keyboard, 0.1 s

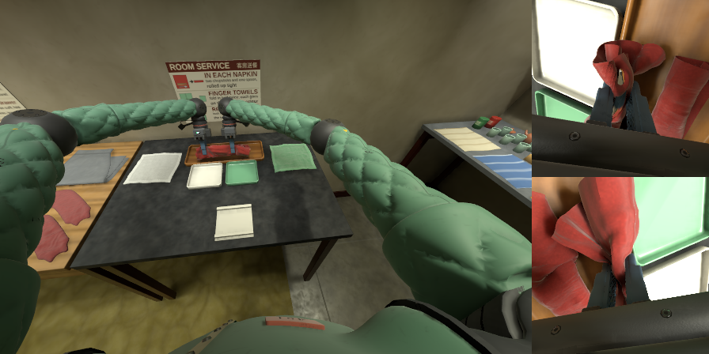R -168 573 735, 5 93 -37, 10 -37 -92, 12. L -309 570 717, 5 93 -37, -9 37 92, 15. Base. Head -7 46. Camera 1440, 0 73 69, 100 0 0

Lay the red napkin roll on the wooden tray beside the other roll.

R> x2 L> x3
